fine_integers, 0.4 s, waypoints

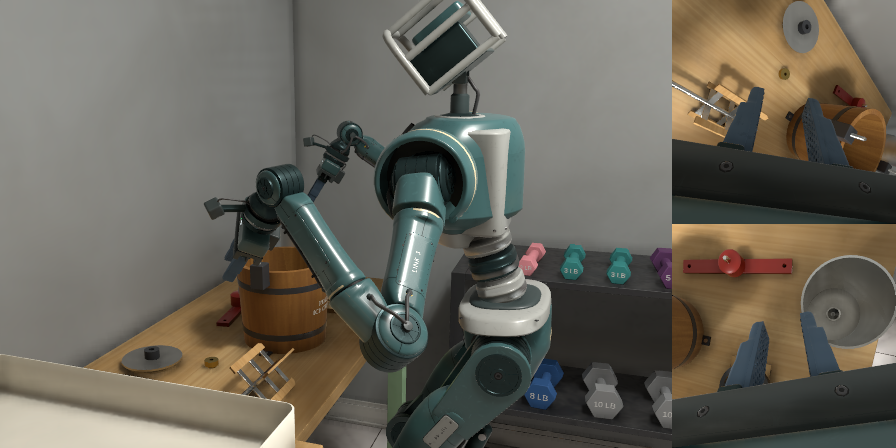R 482 -305 258, 47 24 -85, 39 -92 -5, 30. L 362 365 275, 59 -25 -77, 32 -80 51, 36. Base. Camera -225 1428 634, 33 -91 -23, -94 -34 -1
48224,-30521,25760,-28318,-5485,-7906,3043,36215,36494,27526,25329,6670,7531,3643,0,0,0

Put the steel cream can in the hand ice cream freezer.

50788,-31206,18729,-30097,-3668,-5735,3043,35743,37502,24217,24967,9323,5479,3643,0,-2,0
